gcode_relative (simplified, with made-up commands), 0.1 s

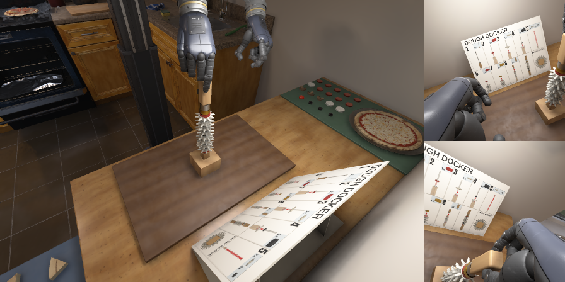R 521 -10 350, 0 0 -100, 91 -42 0, 11, tips 16 29 124, 16 65 125, 6 45 63, -10 43 56, -22 42 51. L 440 192 315, 0 -41 -91, -100 0 0, 30, tips 16 -16 107, 16 -78 108, 6 -44 74, -10 -40 66, -22 -39 59. Base. Camera 878 -225 584, -57 39 -72, 55 84 2

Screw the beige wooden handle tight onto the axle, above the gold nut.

T1 G91 G1 X0.0 Y0.0 Z0.0 A0.0 B0.0 C-6.5 S0.0
